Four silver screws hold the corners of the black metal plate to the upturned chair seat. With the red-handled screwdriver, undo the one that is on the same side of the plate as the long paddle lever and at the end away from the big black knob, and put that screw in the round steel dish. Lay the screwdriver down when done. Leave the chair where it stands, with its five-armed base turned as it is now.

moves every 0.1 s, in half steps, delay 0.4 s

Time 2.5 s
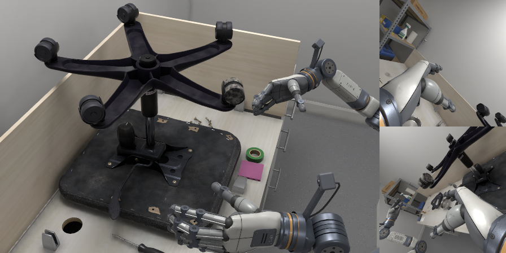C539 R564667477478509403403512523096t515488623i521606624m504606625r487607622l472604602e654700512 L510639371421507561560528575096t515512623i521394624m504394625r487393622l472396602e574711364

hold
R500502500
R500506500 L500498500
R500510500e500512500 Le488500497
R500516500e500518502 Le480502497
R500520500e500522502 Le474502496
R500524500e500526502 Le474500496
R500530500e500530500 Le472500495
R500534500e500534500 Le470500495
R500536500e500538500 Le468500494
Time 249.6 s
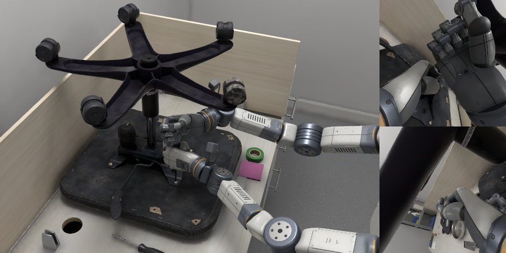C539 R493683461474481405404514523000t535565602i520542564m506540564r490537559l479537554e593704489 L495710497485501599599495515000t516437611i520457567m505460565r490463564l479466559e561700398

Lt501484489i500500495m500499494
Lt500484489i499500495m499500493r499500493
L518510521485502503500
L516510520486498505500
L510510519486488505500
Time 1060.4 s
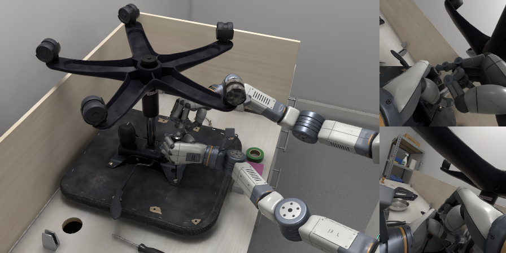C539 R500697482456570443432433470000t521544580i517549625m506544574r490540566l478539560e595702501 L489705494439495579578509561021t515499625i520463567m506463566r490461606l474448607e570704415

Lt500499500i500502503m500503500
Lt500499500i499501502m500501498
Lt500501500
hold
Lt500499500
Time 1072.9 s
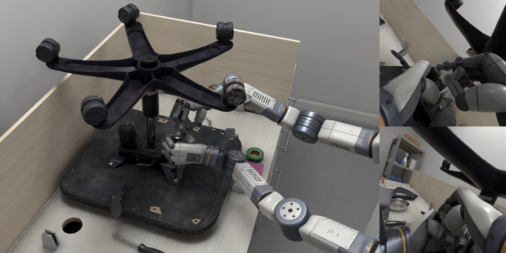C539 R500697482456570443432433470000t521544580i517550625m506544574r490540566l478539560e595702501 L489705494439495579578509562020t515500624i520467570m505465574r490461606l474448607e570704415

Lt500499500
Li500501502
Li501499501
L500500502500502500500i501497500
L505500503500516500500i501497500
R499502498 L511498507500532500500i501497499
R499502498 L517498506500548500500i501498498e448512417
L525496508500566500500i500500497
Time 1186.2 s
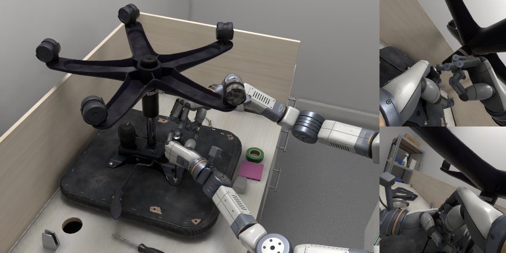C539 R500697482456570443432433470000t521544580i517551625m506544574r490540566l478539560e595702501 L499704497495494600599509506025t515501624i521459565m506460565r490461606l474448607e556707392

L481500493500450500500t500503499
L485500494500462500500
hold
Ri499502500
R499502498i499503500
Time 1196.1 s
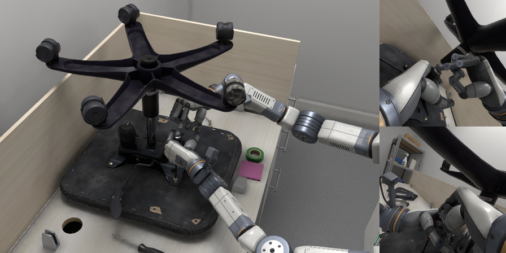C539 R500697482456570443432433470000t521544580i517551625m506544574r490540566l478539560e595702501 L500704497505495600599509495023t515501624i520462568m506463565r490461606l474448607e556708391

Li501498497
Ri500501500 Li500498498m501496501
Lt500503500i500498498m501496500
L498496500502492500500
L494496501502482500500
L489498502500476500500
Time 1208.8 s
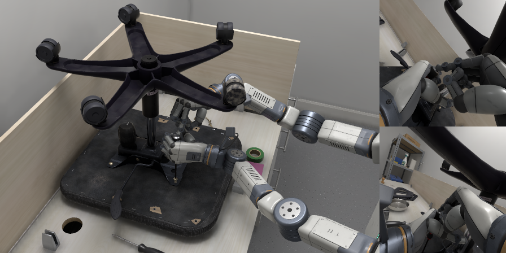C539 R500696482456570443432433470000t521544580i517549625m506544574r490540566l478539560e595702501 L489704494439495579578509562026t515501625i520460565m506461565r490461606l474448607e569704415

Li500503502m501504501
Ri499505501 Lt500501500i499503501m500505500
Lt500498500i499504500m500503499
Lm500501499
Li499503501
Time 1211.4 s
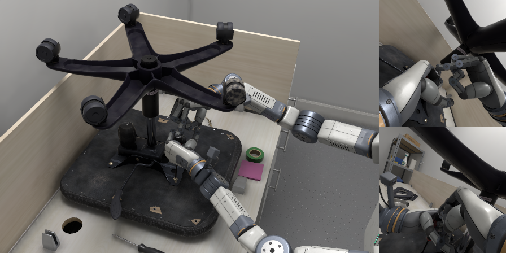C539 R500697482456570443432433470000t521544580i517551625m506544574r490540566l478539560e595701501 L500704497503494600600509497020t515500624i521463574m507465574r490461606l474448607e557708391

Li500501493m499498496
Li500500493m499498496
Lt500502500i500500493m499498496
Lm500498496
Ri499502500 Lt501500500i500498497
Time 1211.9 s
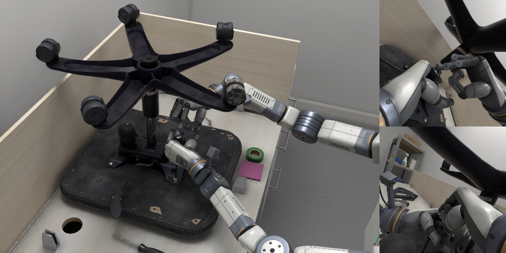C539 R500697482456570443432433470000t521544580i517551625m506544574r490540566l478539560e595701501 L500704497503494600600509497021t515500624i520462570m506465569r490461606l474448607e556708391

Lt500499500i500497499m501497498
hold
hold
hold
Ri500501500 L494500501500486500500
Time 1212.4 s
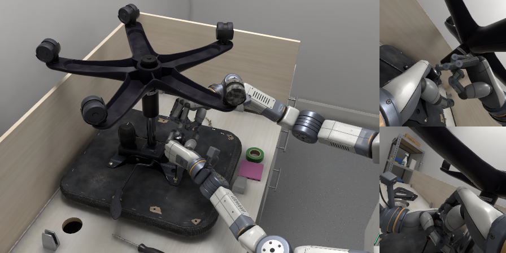C539 R500697482456570443432433470000t521544580i517551625m506544574r490540566l478539560e595701501 L500704497503495600600509497022t515501624i520464566m505464566r490461606l474448607e556708391

L487500501500474500500
L483500502500462500500
L476500498500444500500
L470502495498432500500
L475502494499438498500
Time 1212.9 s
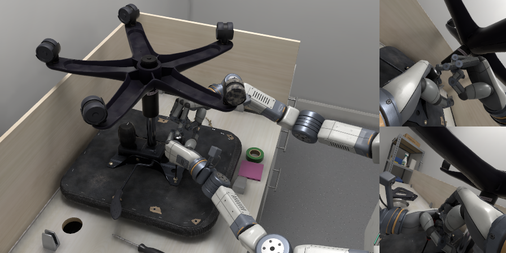C539 R500697482456570443432433470000t521544580i517551625m506544574r490540566l478539560e595701501 L499704497497494600599510504022t515500625i520463567m506463567r490461606l474448607e556707391

Ri499502500 L479502493500448498500
L487502493500464500500
L495502497500482500500
Ri499503500
hold
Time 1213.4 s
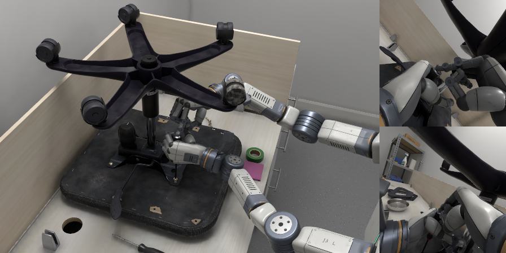C539 R500696482456570443432433470000t521544580i517550625m506544574r490540566l478539560e595701501 L491704495449495586585509552022t515500625i520463567m506463567r490461606l474448607e563706406

Ri499504500
L500502500i500502503m500500506
Lt500502499m500499507
Lt500502500i500501504m500499508
Ri499504501 Lt500499500i500501504m500501505
Lt500499500i500502503m500503502
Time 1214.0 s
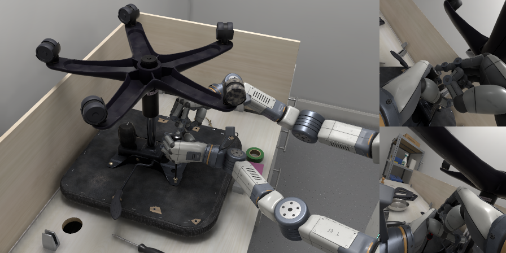C539 R500696482456570443432433470000t521544580i517549625m506544574r490540566l478539560e595701501 L489704494438495579578509562022t515500624i520463567m506463567r490461606l474448607e569703415

Ri499505501 Li500502502m500503499
Lt500501500
Lt500501500
Lt500499500m500500499
Lt500499500
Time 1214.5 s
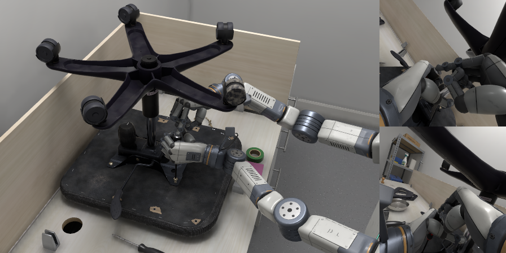C539 R500696482456570443432433470000t521544580i517550625m506544574r490540566l478539560e595701501 L489704494439495579578509562019t515500624i520466574m506465576r490461606l474448607e569704415

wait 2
L507500506500520500500
L515500508500540500500e446516425
L519498505500556502500e443508406
L527498507501568502500e454502411
L526500504500560500500i500499500e471500431
L516502500498542500500e485500461
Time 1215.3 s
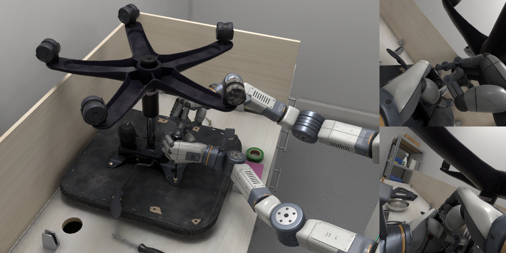C539 R500696482456570443432433470000t521544580i517551625m506544574r490540566l478539560e595701501 L491704495447495585584509553018t515500624i520466574m506466574r490461606l474448607e567705412

L512500501500530500500
L511500498500528500500
L509502498500522500500e500512492
L502504499500512500500i499501500
Ri499503500
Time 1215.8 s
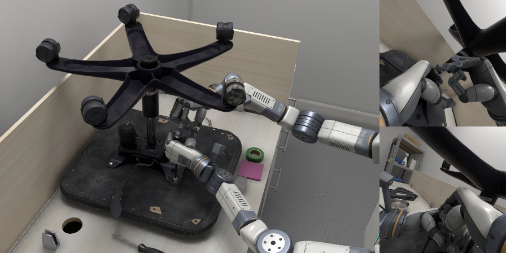C539 R500696482456570443432433470000t521544580i517551625m506544574r490540566l478539560e595701501 L499704497495495600599510506019t515500624i520465574m506466574r490461606l474448607e556706392

hold
Li501500500
hold
Li501498497m500498496
Lm500499495
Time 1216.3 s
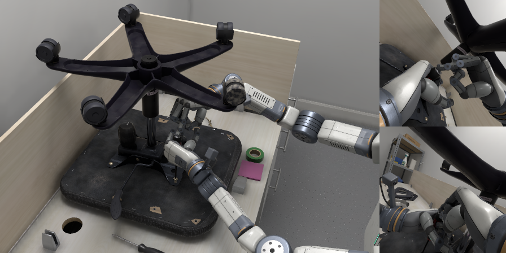C539 R500696482456570443432433470000t521544580i517551625m506544574r490540566l478539560e595701501 L500704497506495600599509495018t515500624i519466574m506466574r490461606l474448607e556708391

Li500498497m500499495
Li500498497m500499496
L500500500i500498497m500498496
Li500498497
Li500498497m499498497
Ri499502500 Li500498496m499498497
Lm499497497
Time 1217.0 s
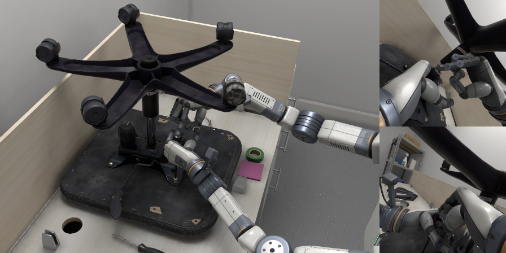C539 R500696482456570443432433470000t521544580i517551625m506544574r490540566l478539560e595701501 L500704497506495600599510495021t515500624i520463569m506464568r490461606l474448607e556708391

Lt500501500i500498496
Lm500497499
Lt501500500i500498497m501496499
Lt500499500m502496500
Ri500501500 Li500497498
L498498500500492500500t499502500m501496500
L494498501500482500500t500502500i501497498m500496499
L490498500500474500500t501500500m499497499
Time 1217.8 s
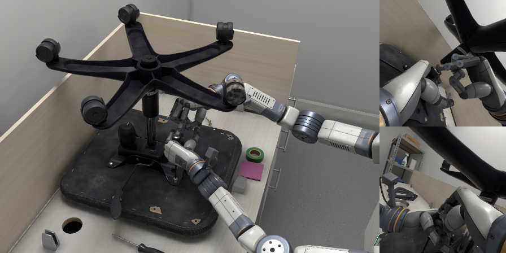C539 R500696482456570443432433470000t521544580i517551625m506544574r490540566l478539560e595701500 L500704497505494600599509495024t515501624i520460565m505461565r490461606l474448607e556708391

L487498501500468502500
L480498499500452502500
L472500497500434500500
L475500494498436500500
Ri499502500 L481500493498448500500
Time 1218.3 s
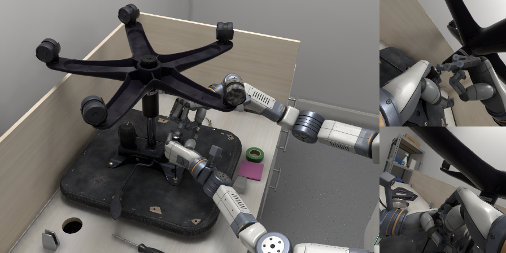C539 R500696482456570443432433470000t521544580i517551625m506544574r490540566l478539560e595701501 L498704497490494599599509510026t515501624i521459565m506460565r490461606l474448607e557706394

R500502498 L485500492500460500500
L493500496500478500500
hold
hold
Ri499503500
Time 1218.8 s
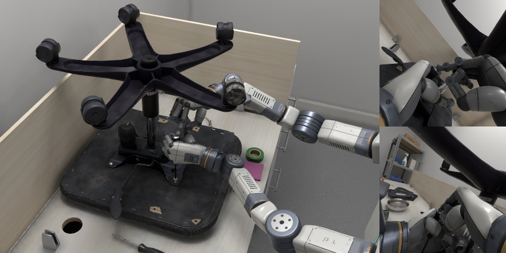C539 R500696482456570443432433470000t521544580i517550625m506544574r490540566l478539560e595701501 L490704495446495584584509554025t516500624i521459565m506460565r490461606l474448607e565705409

Lt499503500i500502503m500501505
Ri499504501 Lt499502500m500500507
Lt499500500i500501504m500499508
Lt500498500i500501504m500499507
Ri499503500 Lm500502504
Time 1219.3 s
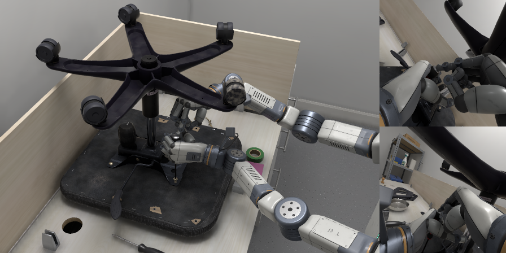C539 R500696482456570443432433470000t521544580i517550625m506544574r490540566l478539560e595702501 L489704494438494579578509562025t516500625i521460566m506461566r490461606l474448607e569704415

Lt500503500i500502502m500503500
Lt500502500i499503501m500503497
Lt500500499i499504500
Lt500497500i499504499
Lt500498500i499503500
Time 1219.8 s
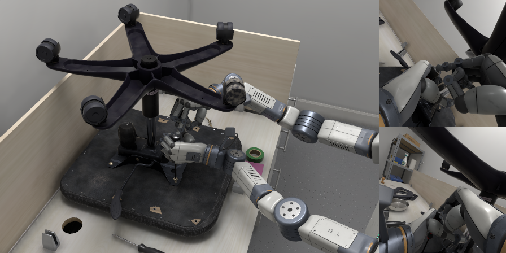C539 R500696482456570443432433470000t521544580i517550625m506544574r490540566l478539560e595702501 L489704494439494579578509562023t515500625i521462571m506462576r490461606l474448607e569704415

Ri499504501 Lt500501500i500501500
Ri499505501 Li501499501
Lt500499500i501496501
L503500503500506500500t500499500i501495501
L509500506500524500500i501495501
L515500508500544500500e448512419
L523500506500562500500i500501500e443504404
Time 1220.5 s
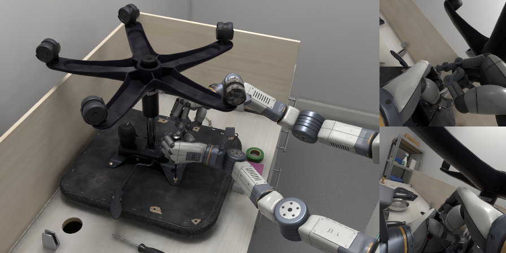C539 R500696482456570443432433470000t521544580i517549625m506544574r490540566l478539560e595702501 L489704494439495579578509562021t515501624i520467572m506464573r490461606l474448607e569704415

L527498507500568500500i499504499
L522500503500554500500i498505498
L516502502500538500500i498505498
Ri499505501 L514502501500530500500t500502500i498504498
L511500498500526502500
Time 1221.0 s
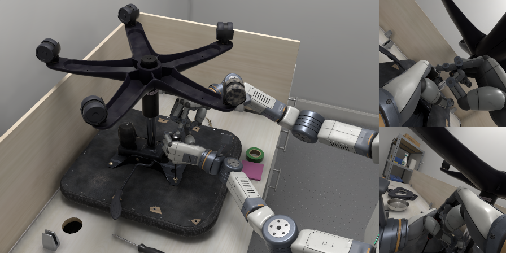C539 R500696482456570443432433470000t521544580i517550625m506544574r490540566l478539560e595701501 L493704496465494593593509536022t515500624i521461574m506464573r490461606l474448607e560706400

L506502499500518502500t500499500i501499499
L502504500498508500500t500498500i502496501m500500499e500502498
Ri499505501 Li503495502e499494498
Li503495502
L500500500500500500500i502495502
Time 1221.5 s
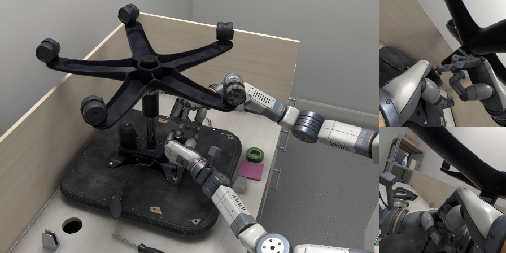C539 R500696482456570443432433470000t521544580i517549625m506544574r490540566l478539560e595702501 L500704497501494600600510499020t515501624i519468571m506464573r490461606l474448607e556708391

Li500498498m500499496
Li498500494m500499495
Li498501493m500499494
Li498500493m499500493
Lt500502500i497500493m499500493
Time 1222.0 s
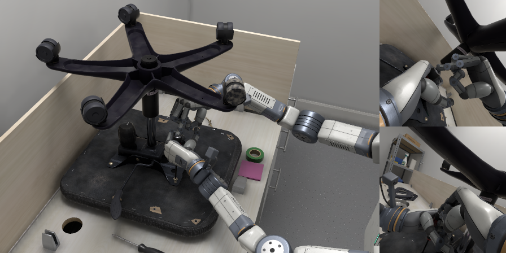C539 R500696482456570443432433470000t521544580i517551625m506544574r490540566l478539560e595701501 L500704497505495600599509495022t515499624i522461573m506464572r490461606l474448607e556708391

Ri499503500 Li497500493m499499494
Lt499500500m500498496
Lt500499500i500499495m500497499
hold
Ri500501500
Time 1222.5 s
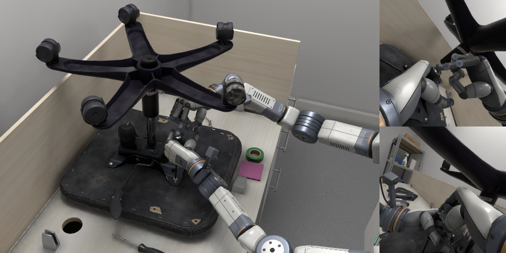C539 R500696482456570443432433470000t521544580i517551625m506544574r490540566l478539560e595702501 L500704497505495600599509495021t515500624i520462568m505464566r490461606l474448607e556708391

hold
hold
L496498499502490500500
L492498500502478500500
Ri499502500 L490500500502472500500
Ri499502500 L486500499500464500500
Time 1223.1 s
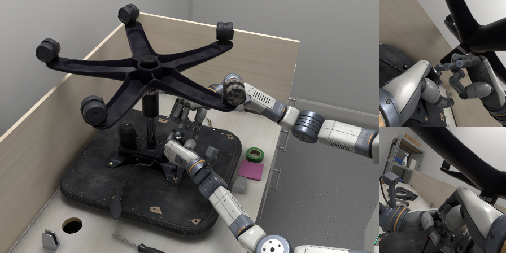C539 R500696482456570443432433470000t521544580i517550625m506544574r490540566l478539560e595702501 L500704497505495600599509495021t515500624i519463566m505464566r490461606l474448607e556708391

L476500498500444500500
L472500495500432500500
Ri499503500 L477502494500438500500
L481502493500450500500
L487502495500466500500
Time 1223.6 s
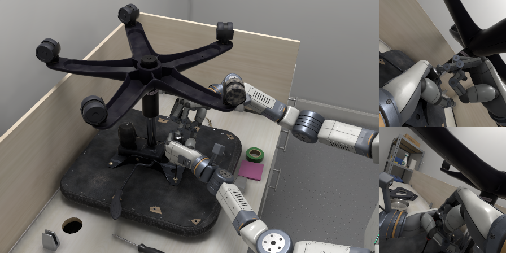C539 R500696482456570443432433470000t521544580i517550625m506544574r490540566l478539560e595701501 L497704497485494599598509516021t515500624i519463566m505464566r490461606l474448607e557706394

L495502497500484500500
Ri499504500
hold
Ri499504501 Lt500502500i501499501m500499500
Ri499505501 Lt500501500i500502503m500501506
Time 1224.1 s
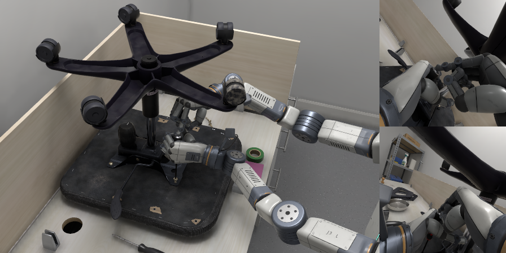C539 R500696482456570443432433470000t521544580i517549625m506544574r490540566l478539560e595701501 L489704495440495580579510560021t515500624i519463565m505464566r490461606l474448607e569704414

Lt500499500i500502503m500500507
Ri499505501 Li499502502m500499508
Lt500499500i499502502m500501505
Lt500502500i499502502m500503501
Lt500502500i500502503
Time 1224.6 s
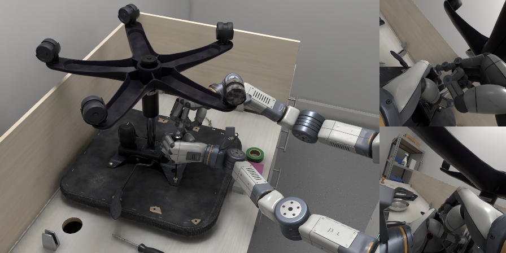C539 R500696482456570443432433470000t521544580i517550625m506544574r490540566l478539560e595701501 L489704494438495579578509562022t515501625i519464567m505464568r490461606l474448607e570703415

Lt500499500i501500504m500501499
Lt500499500i501499503
Lm501499500
hold
hold
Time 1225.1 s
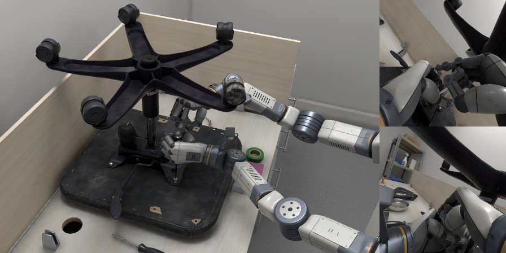C539 R500696482456570443432433470000t521544580i517550625m506544574r490540566l478539560e595701501 L489704494439495579578510562019t515501625i518467571m505466575r490461606l474448607e569703415

L507500504500518500500m500499500
L515498508500540500500
L519498505500558500500e439506405
Ri499503500 L527498507502568500500
L526502504500560500500
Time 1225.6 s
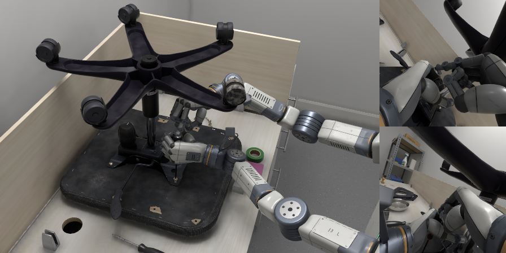C539 R500696482456570443432433470000t521544580i517551625m506544574r490540566l478539560e595701501 L490704495443495582581510557019t515500625i519466574m506465574r490461606l474448607e567704412

L518502500498542500500
L513500499500532500500
Ri499503500 L511498498502528500500i501499500
L506504499500522500500e501510496
L502504499498512500500
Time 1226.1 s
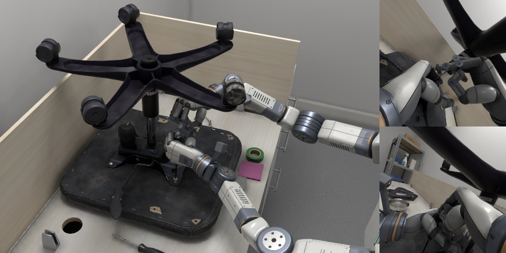C539 R500696482456570443432433470000t521544580i517551625m506544574r490540566l478539560e595702501 L497704497486495599599509514019t515500625i519466574m506465574r490461606l474448607e557706395

hold
hold
hold
Ri500501500 Li500499496m500500494
hold
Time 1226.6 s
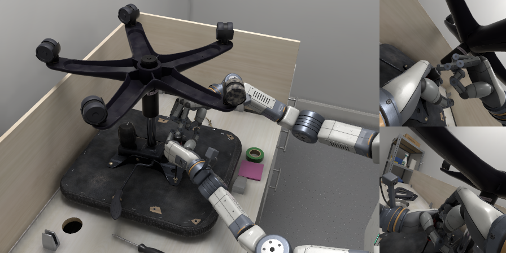C539 R500696482456570443432433470000t521544580i517551625m506544574r490540566l478539560e595701501 L500704497506495600599509495020t515500625i520465574m506465574r490461606l474448607e556707391

Lm500499495
Li500498497m500498496
Ri499502500 Lt500501500m499498496
Ri499502500 Li500498497m499498496
Lt500499500i500498498m499498497
Lt500499500i500498498m500497498
Li499497498
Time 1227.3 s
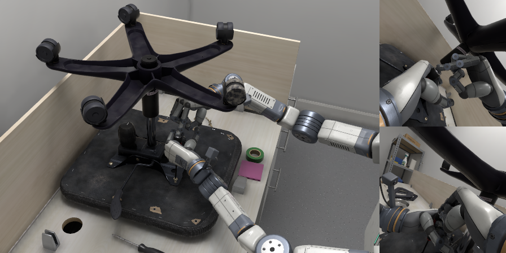C539 R500696482456570443432433470000t521544580i517550625m506544574r490540566l478539560e595701501 L500704497505495600599509495022t515501625i520463568m505463566r490461606l474448607e556707391

Ri499503500 Lt500502500i499497498m501497499
Lt500502500i500498498m501497499
Lt500499500i501498497m501496499
L500500500500498500500
L496498501502488500500i501499497
L492498500502478500500t500503499i501499496m499497498
L489498502500474500500
L485498501500464500500
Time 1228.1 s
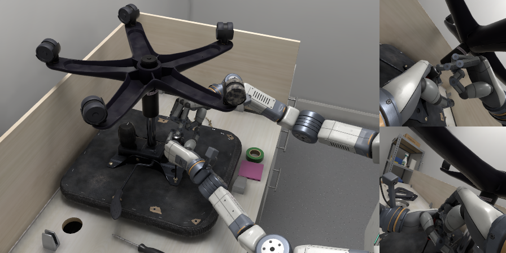C539 R500696482456570443432433470000t521544580i517551625m506544574r490540566l478539560e595702501 L500704497505495600599509495026t515501625i520460566m506461565r490461606l474448607e556707391

L476500498500444500500
L472500495498434500500
L477500494498440500500
Ri499502500 L481500493500450500500
L487500493500466500500
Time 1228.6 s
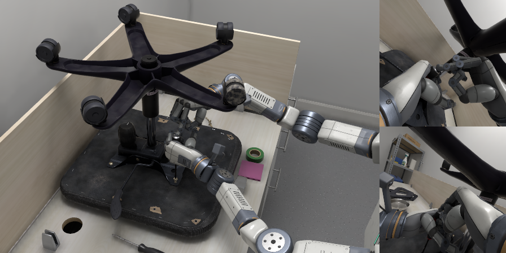C539 R500696482456570443432433470000t521544580i517551625m506544574r490540566l478539560e595702501 L496704497479494598597509521027t515503624i521460564m505461564r490461606l474448607e558705398

L495500497500484500500
hold
hold
Lt500497500i500500501m500501501
Lt500497501i500502503m500500506
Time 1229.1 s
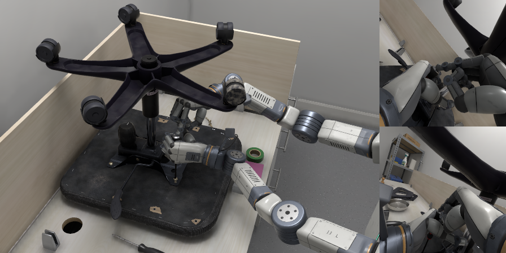C539 R500696482456570443432433470000t521544580i517550625m506544574r490540566l478539560e595701501 L489704494439495579579509561027t515503624i521460564m505461564r490461606l474448607e569703415

Lt500501500i500502503m500499507
Lt500501500i500502503m500499507
Ri499503500 Lt499500500i500502503m501499507
Lt500497500i500502503m501501504
Ri499504500 Li500502502m500503501
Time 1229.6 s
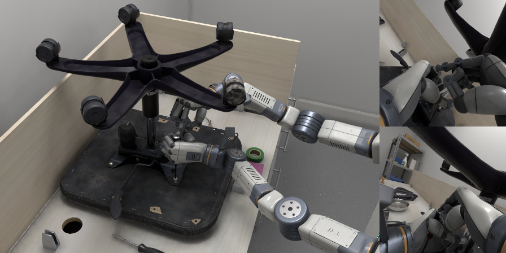C539 R500696482456570443432433470000t521544580i517550625m506544574r490540566l478539560e595701501 L489704494439494579578509562024t515501624i521461566m505462566r490461606l474448607e569703415

Li500502502m500504499
Lt500501500i500503501m499503498
Li499503501
Lt500501500i499503502
Ri499504501 Lt500499500i498502503
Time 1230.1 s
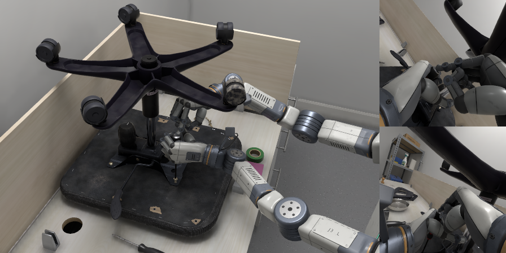C539 R500696482456570443432433470000t521544580i517550625m506544574r490540566l478539560e595701501 L489704494439495579578509562021t515500624i521465570m506463575r490461606l474448607e569703415

Li499500503
Ri499506501 L501502502500502500500i500498501
Ri499505501 L507500504500518500500i501496500
L513500507500538500500i502497500
L519500505500556502500i502498498
L529500507500570502500i501500498e453504406
L526500504500562500500i499502497e467496432
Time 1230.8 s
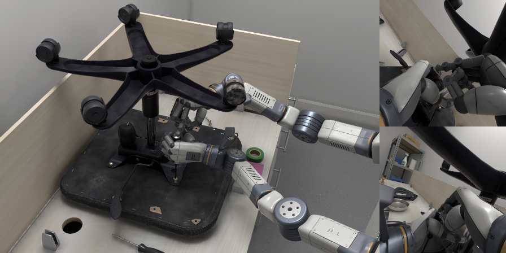C539 R500696482456570443432433470000t521544580i517551625m506544574r490540566l478539560e595701501 L490704495441495580580509559018t515500624i519467575m505465573r490461606l474448607e567704412

L518500502500542500500i498504498
Ri499504500 L514500501500530500500i497505498
L512500501500528500500
L508502500500518500500i499502500
Li501498502
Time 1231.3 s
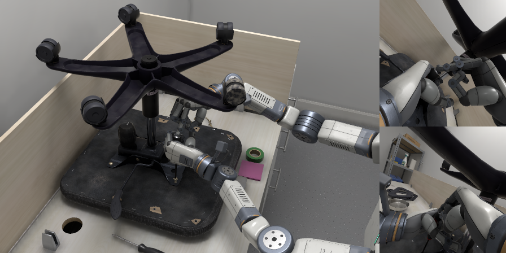C539 R500696482456570443432433470000t521544580i517551625m506544574r490540566l478539560e595702501 L496704497483494598598509517019t515499624i521465573m505465573r490461606l474448607e557706394

Li503496503
Li503495502
L500500500500500500500i501495502m500499495
Li499495501
Li498497499m500499495
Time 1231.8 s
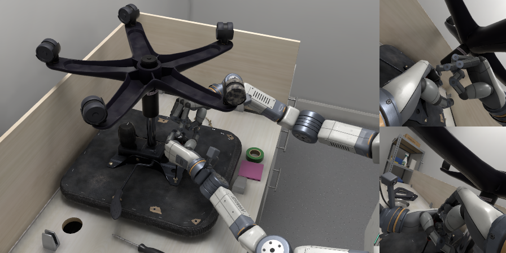C539 R500696482456570443432433470000t521544580i517550625m506544574r490540566l478539560e595702501 L500704497503494600600509497017t515499624i519469572m505465573r490461606l474448607e556708391

Li499499495m500499495
L498500500i500500494m501499495
Ri499503500 Li500500494m501499495
Li501500494m501498496
Li501500493
